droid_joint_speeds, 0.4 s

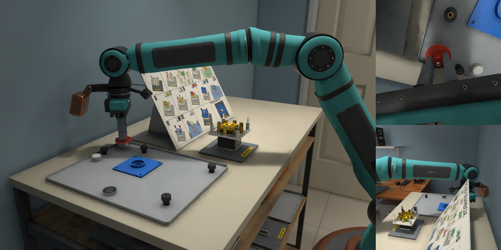R joints -36 27 69 0 83 -7, 760 510 51, 0 0 -100, -68 73 0, 19. Base. Camera -6 1088 399, 62 -72 -32, -76 -65 0

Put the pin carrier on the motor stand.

[-0.11, -0.30, 0.24, 0.00, 0.06, -0.11, 1.00, 0.000, 0.000, 0.000]
